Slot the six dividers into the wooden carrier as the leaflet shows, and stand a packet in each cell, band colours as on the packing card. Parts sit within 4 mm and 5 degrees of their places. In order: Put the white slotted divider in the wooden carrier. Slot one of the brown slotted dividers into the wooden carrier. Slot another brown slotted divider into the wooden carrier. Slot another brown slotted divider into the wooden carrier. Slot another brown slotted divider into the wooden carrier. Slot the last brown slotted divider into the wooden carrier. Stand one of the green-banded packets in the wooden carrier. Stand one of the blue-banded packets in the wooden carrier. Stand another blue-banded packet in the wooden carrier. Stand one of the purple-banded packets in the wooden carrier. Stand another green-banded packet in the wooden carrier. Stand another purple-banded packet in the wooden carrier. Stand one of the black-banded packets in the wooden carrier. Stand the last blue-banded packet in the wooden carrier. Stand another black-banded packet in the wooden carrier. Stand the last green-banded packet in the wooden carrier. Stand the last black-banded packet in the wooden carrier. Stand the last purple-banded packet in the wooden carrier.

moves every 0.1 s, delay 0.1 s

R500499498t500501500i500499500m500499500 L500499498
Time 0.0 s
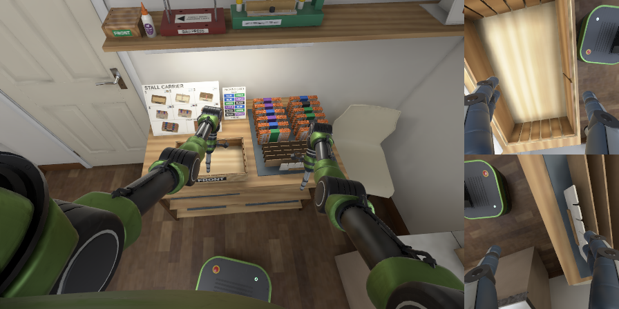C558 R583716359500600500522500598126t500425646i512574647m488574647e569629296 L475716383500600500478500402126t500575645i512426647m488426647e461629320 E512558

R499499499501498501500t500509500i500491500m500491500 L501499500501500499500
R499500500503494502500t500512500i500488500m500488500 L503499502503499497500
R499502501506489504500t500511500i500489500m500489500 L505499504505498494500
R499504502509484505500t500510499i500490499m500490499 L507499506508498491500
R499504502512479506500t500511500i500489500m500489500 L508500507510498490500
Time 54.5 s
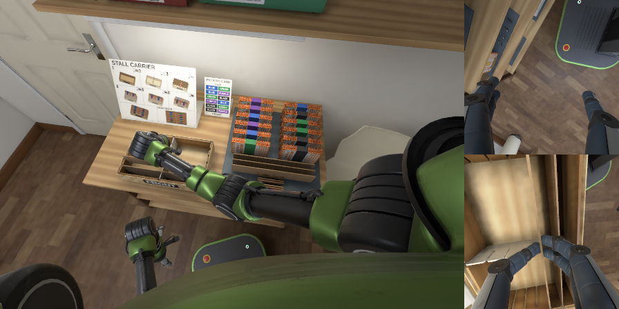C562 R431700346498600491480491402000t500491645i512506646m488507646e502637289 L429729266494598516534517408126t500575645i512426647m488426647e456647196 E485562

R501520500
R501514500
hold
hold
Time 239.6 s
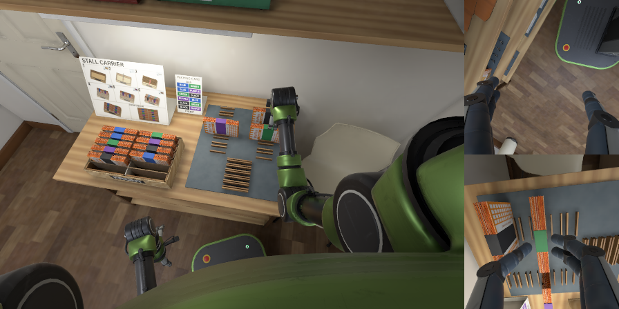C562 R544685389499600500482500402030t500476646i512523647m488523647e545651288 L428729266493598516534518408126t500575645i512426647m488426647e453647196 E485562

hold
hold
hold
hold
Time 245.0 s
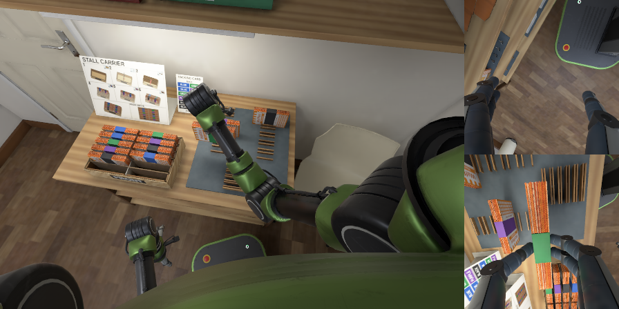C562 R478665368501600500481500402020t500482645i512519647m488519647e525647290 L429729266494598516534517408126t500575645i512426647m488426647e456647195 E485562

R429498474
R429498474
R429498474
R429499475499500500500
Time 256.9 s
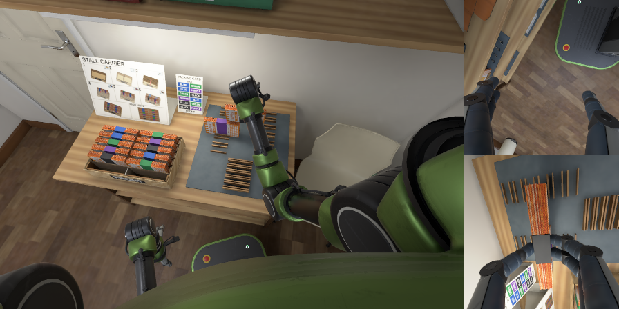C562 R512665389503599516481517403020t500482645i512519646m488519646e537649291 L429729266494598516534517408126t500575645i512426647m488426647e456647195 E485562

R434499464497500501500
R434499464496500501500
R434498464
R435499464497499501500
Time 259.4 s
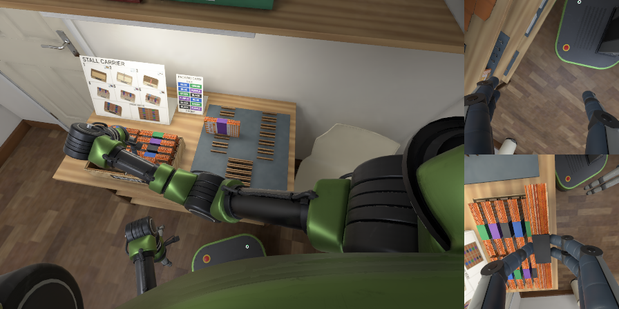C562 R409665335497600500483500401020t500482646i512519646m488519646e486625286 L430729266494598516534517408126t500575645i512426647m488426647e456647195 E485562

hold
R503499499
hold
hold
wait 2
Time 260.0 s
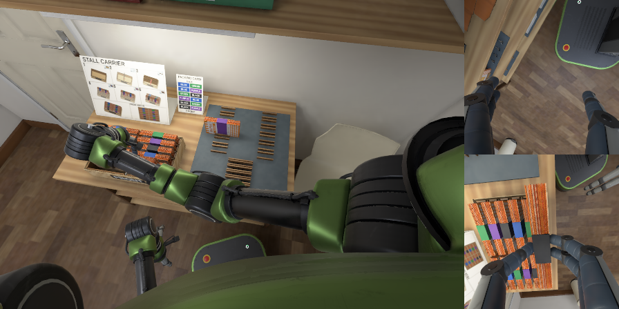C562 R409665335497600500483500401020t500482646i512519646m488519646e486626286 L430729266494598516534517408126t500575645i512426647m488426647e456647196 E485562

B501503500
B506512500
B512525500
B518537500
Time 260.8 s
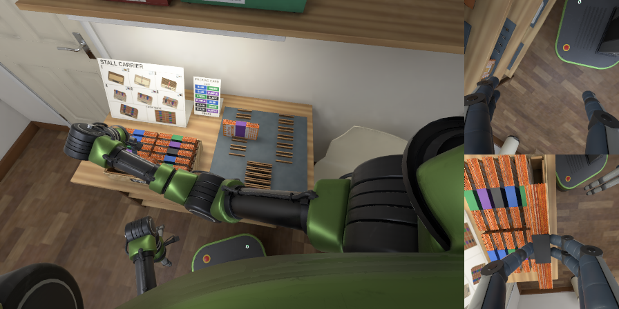C562 R409666335497600500483500401020t500482646i512519646m488519646e490626285 L430730266494598516534517408126t500575645i512426647m488426647e460647195 E485562

B520542500
B515532500
B510520499
hold
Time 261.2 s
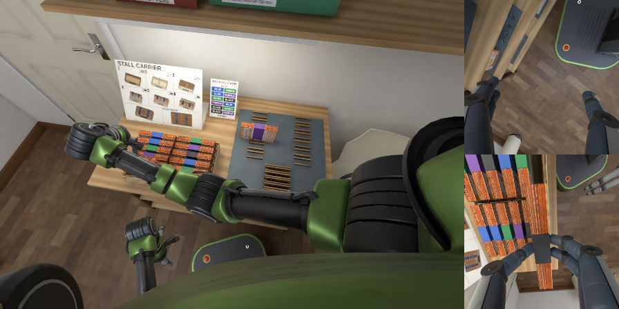C562 R411666335498600500483500401020t500482646i512519646m488519646e490626285 L431730266494599516534517408126t500575645i512426647m488426647e459647195 E485562

hold
hold
hold
hold
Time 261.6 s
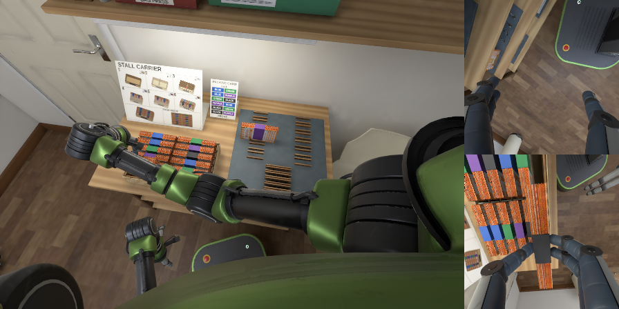C562 R409665335497600500483500401020t500482646i512519646m488519646e486626286 L429729266494598516534518408126t500575645i512426647m488426647e455647195 E485562

hold
hold
hold
hold
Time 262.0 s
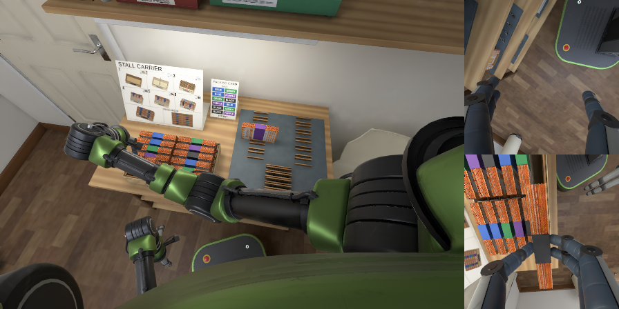C562 R409666335498600500483500401020t500482646i512519646m488519646e487626286 L430730266494598516534517408126t500575645i512426647m488426647e457647196 E485562

hold
hold
hold
R500500499
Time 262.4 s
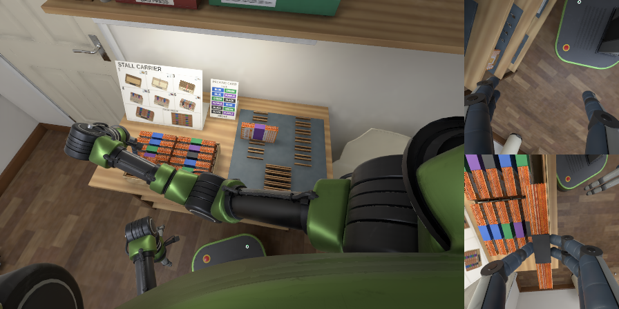C562 R409665335497600500483500401020t500482646i512519646m488519646e486626286 L429729266494598516534517408126t500575645i512426647m488426647e456647196 E485562

R499506499500500501500
R498513498500500503500
R499520498501500504500
R502524498501500505500
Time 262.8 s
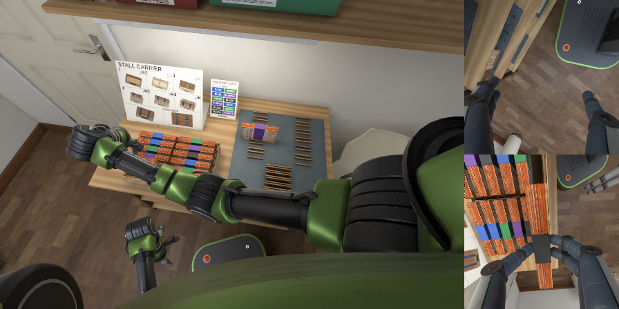C562 R408668335496600500483500401020t500482646i512519646m488519646e487626285 L430729266494598516534517408126t500575645i512426647m488426647e456647196 E485562

R503525498
R504523499500500503500
R504518499
R505515499
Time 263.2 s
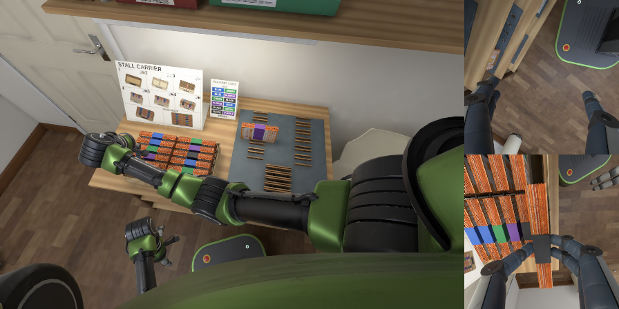C562 R409676335492600501483500401020t500482646i512519646m488519646e489629284 L430729266494598516534517408126t500575645i512426647m488426647e456647196 E485562

R505512499
R504511499
R501513499501500498500
R497517498501500495500
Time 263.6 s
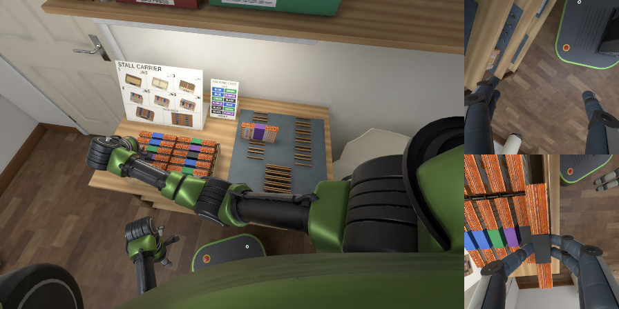C562 R410680335492600501483499401020t500482646i512519646m488519646e491631284 L430729266494598516534517408126t500575645i512426647m488426647e456647196 E485562

R494521498502500494500
R493524497502501494500
R495526496503500495500
R498526496503500497500
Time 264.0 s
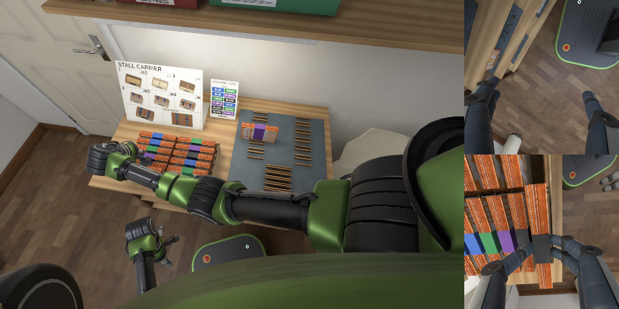C562 R408688335498600502483502402020t500482646i512519646m488519646e487627284 L430730266494598516534517408126t500575645i512426647m488426647e456647196 E485562

R500523497503500499500
R502520498
R501513498
R501506499
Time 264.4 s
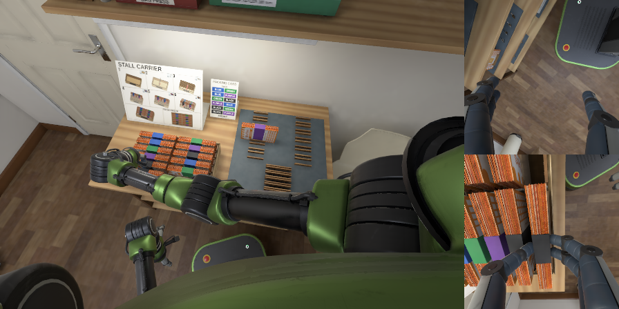C562 R407696334500600505483505402020t500482646i512519646m488519646e484624284 L430729266494598516534517408126t500575645i512426647m488426647e456647196 E485562

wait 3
Rt500505498i500496499m500496499
Rt500499500i500499500m500499500
R501498499t500498500i500502500m500502500
R501497499t500498500i500503500m500503500
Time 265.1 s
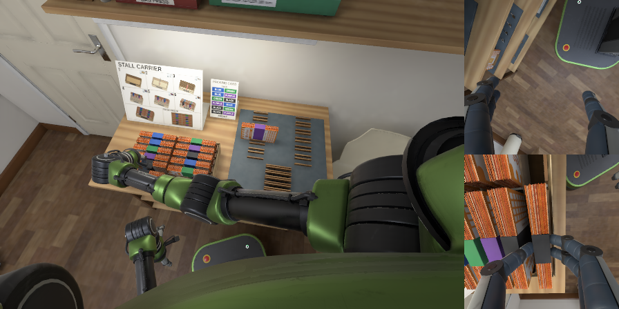C562 R407697334500600505483505402021t500481646i512519646m488519646e484624284 L430729266494598516534517408126t500575645i512426647m488426647e456647196 E485562

R501492499t500498500i500504500m500504500
R502486499t500498500
R504477500i500501500m500501500
R508470503i500499500m500499500
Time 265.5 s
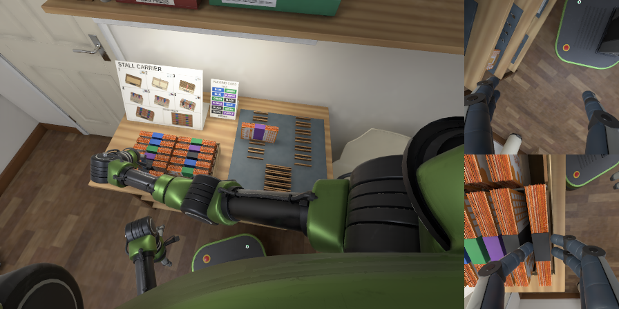C562 R407695334500600505483505402027t500478646i512523646m488523646e484624284 L430730266494598516534517408126t500575645i512426647m488426647e456647196 E485562

R521473509t500498500i500499500
R535480515m500499500
R549489521m500501500
R557494525499500500500i500501500m500501500
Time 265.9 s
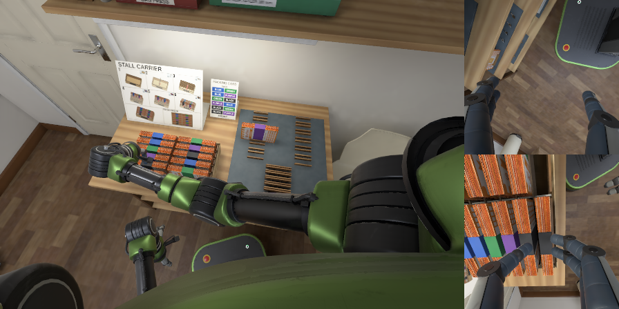C562 R412687336500600505483505402029t500476646i512522646m488522646e490630284 L430730266494598516534517408126t500575645i512426647m488426647e456647196 E485562

R564498528
R566499529
R568499529
R568499529499500499500
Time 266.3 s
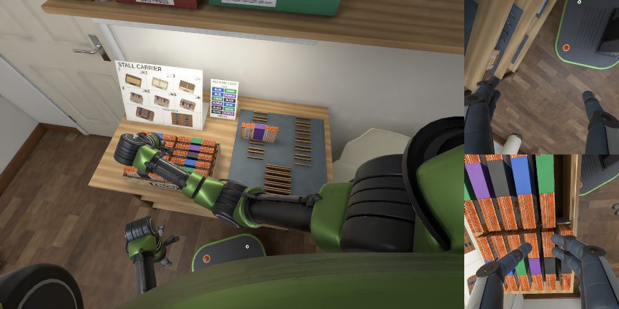C562 R431685345500600504483504402030t500476646i512523646m488523646e504640284 L430729266494598516534517408126t500575645i512426647m488426647e456647196 E485562

R568499530
R568499531
R568500530
R568500530500500500500
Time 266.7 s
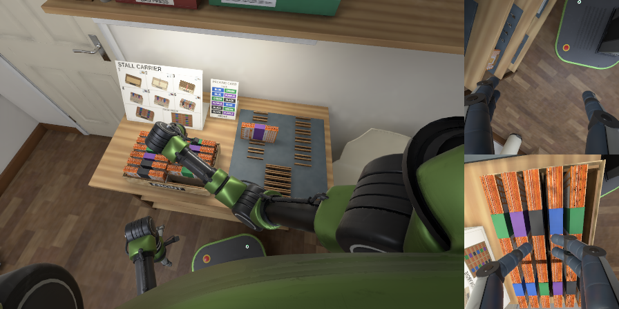C562 R452685354500600503483503402030t500476646i512523646m488523646e517646284 L429729266494598516534517408126t500575645i512426647m488426647e456647196 E485562

R568500530499500500500
R568499530
R568499530
R568499530
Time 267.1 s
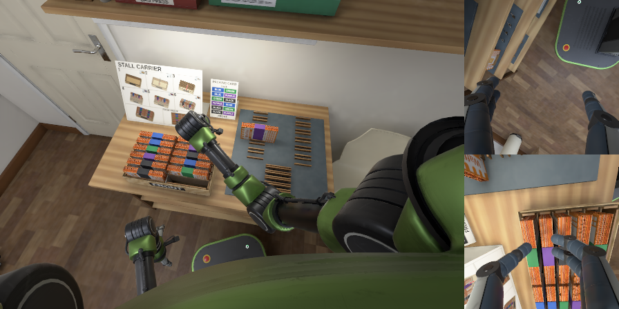C562 R473685364500600502483502402030t500476646i512523646m488523646e527650283 L429729266494598516534517408126t500575645i512426647m488426647e456647196 E485562

R568499530
R568499530500500500500
R568500530
R568499530499500500500
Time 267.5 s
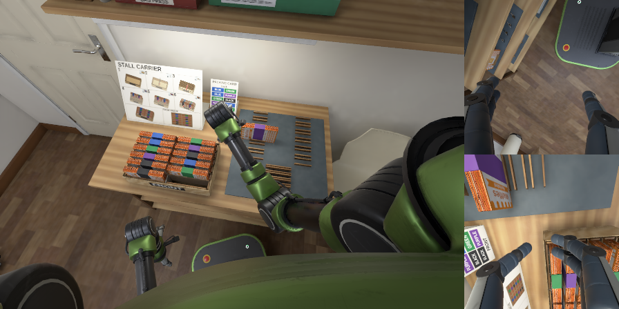C562 R495685374500600502483502401030t500476646i512523646m488523646e535651283 L429729266494598516534517408126t500575645i512426647m488426647e456647196 E485562

R567500529
R565499528
R561500526
R554501524
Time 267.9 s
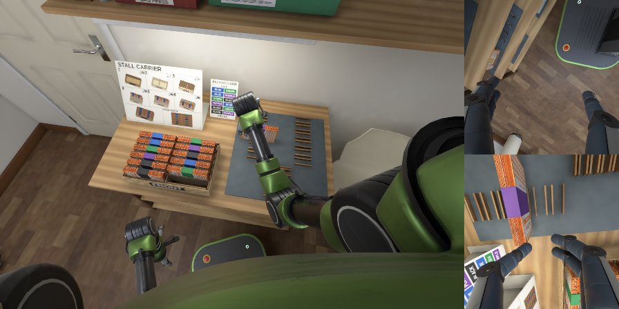C562 R513686382499600500483500401030t500476646i512523646m488523646e540651286 L429729266494598516534517408126t500575645i512426647m488426647e456647196 E485562

R542505518500500499500
R530509512
R517508507
R508505503
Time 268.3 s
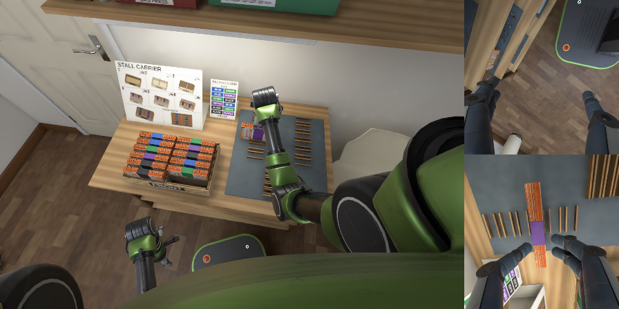C562 R531687390500600500483500401030t500476646i512523646m488523646e543650289 L429729266494598516534517408126t500575645i512426647m488426647e455647195 E485562

hold
hold
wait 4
R499500498
hold
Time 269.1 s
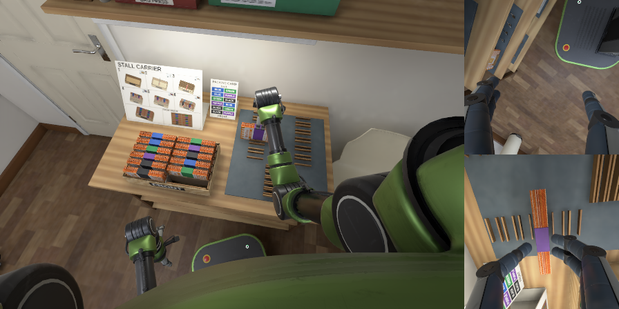C562 R533688391500600500483500401030t500476646i512523646m488523646e544650290 L429729266494598516534517408126t500575645i512426647m488426647e456647195 E485562

R499499499
hold
hold
R500508499
R499516498
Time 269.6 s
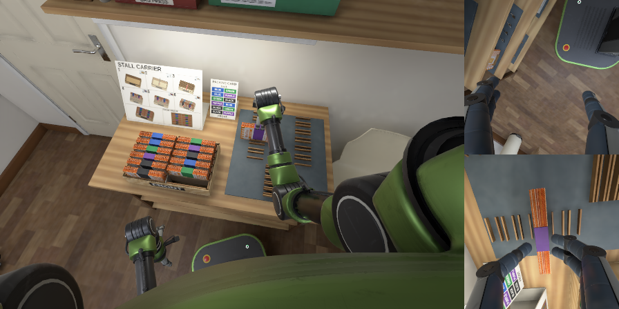C562 R532688391500600500483500401030t500476646i512523646m488523646e544650290 L429729266494598516534517408126t500575645i512426647m488426647e456647195 E485562

R499522498
R500521498
R500515499
R500508499
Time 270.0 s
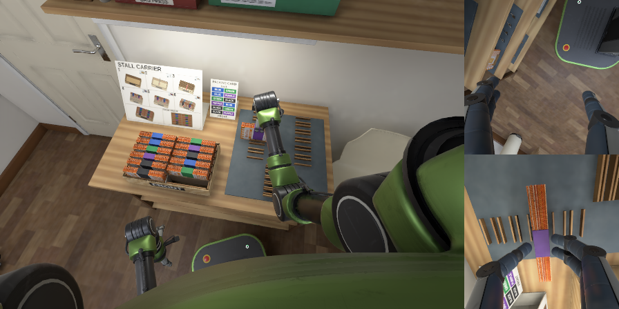C562 R532693391500600500483500401030t500476646i512523646m488523646e544650289 L429729266494598516534517408126t500575645i512426647m488426647e456647195 E485562

hold
hold
hold
hold
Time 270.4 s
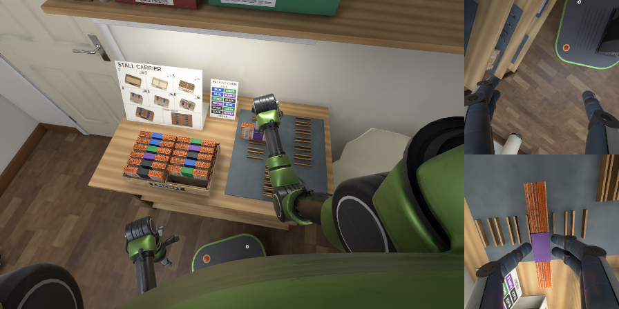C562 R532696390500600500483500401030t500476646i512523646m488523646e544651288 L429729266494598516534517408126t500575645i512426647m488426647e456647195 E485562

Rt500506500i500495500m500495500
hold
Rt500506500
Rt500501499i500495500m500495500
Rt500504498i500498499m500498499
Rt500508497i500496498m500495498
Rt500513495i500494497m500493497
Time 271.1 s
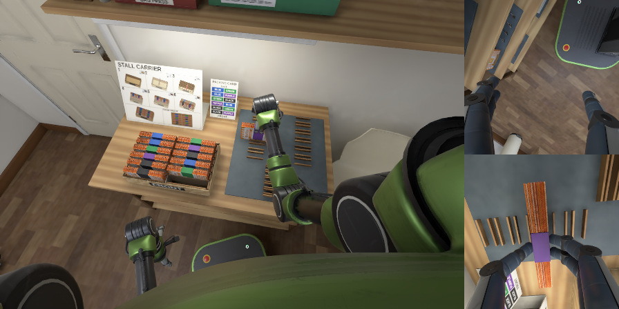C562 R532696390500600500483500401022t500480646i512519647m488519647e544651288 L429729266494598516534517408126t500575645i512426647m488426647e456647195 E485562

Rt500512496i500492498
R500495499i500492498m500492498
R500487499t500510497
R500477499500501500500
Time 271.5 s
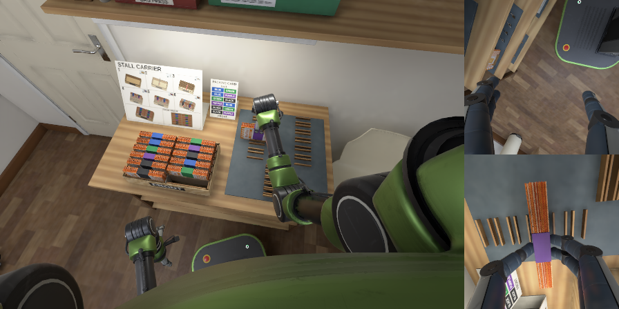C562 R532696390500600500483500401020t500482645i512519646m488519646e544651288 L429729266494598516534517408126t500575645i512426647m488426647e456647195 E485562

R500468499m500491497
R500458499
R500448499500502500500
R498442498
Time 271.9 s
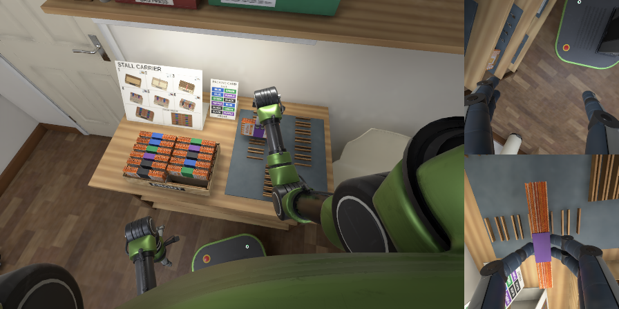C562 R532686390500600500482500402020t500482645i512519646m488519646e544650290 L429729266494598516534517408126t500575645i512426647m488426647e456647195 E485562

R494441494500502500500
R485450487500502500500
R473464477
R461478468
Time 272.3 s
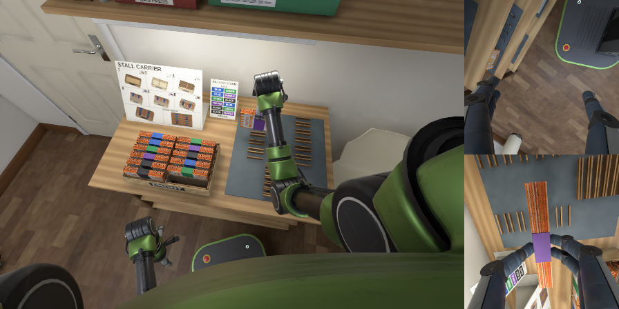C562 R529669388500600501480501402020t500482645i512519646m488519646e542649293 L429729266494598516534517408126t500575645i512426647m488426647e456647195 E485562

R453489460499500499500
R447495456
R444498454499499500500
R443499454499499500500
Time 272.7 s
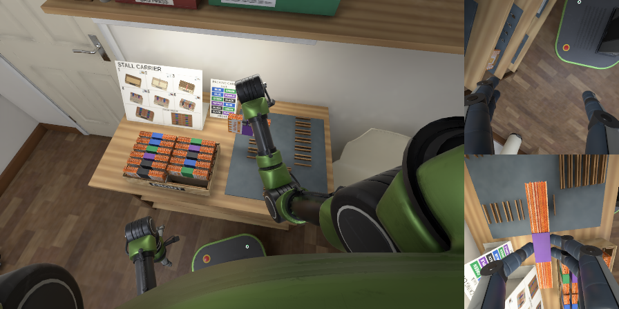C562 R514665377501600500480501402020t500482645i512519646m488519646e538650289 L429729266494598516534517408126t500575645i512426647m488426647e456647195 E485562

R443499453
R443499453
R443499453500499500500
R443499453
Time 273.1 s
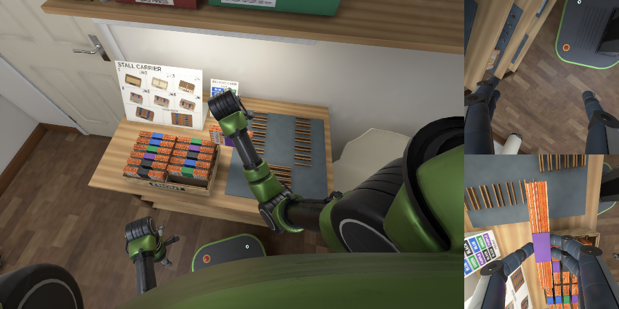C562 R496665362501600500480500402020t500482645i512519646m488519646e534651283 L429729266494598516534517408126t500575645i512426647m488426647e456647195 E485562

R443499452499499500500
R443499453
R443499453499499500500
R444499453
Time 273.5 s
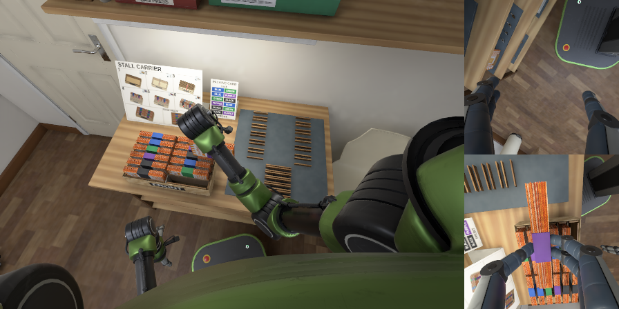C562 R480665350502600500481500402020t500482645i512519646m488519646e529651279 L429729266494598516534517408126t500575645i512426647m488426647e456647196 E485562

R445498454499499500500
R449499457
R455498462
R464503469499500499500
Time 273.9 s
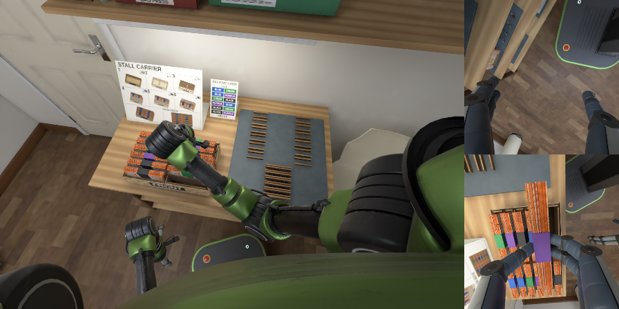C562 R460665334502600499482500402020t500482645i512519646m488519646e522649277 L429729266494598516534517408126t500575645i512426647m488426647e456647196 E485562

R473511478499500498500
R482519487499500496500
R489523494499499496500
R494520498
